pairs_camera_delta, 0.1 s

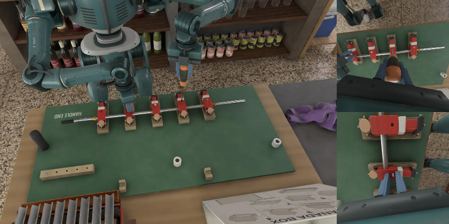R -161 -21 988, 0 61 79, -35 -74 57, 16. L 57 -140 893, 0 62 79, 98 15 -11, 29. Base. Camera 1655, 0 -62 -79

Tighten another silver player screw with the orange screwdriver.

R: position x=+0 y=+1 z=-1 rotation rx=-0.1 ry=-0.1 rz=+0.1 grip=+7 | L: position x=-1 y=-2 z=-3 rotation rx=+0.0 ry=-9.3 rz=-11.8 grip=-29 | base forward=+0 left=+0 turn_left=+0.0
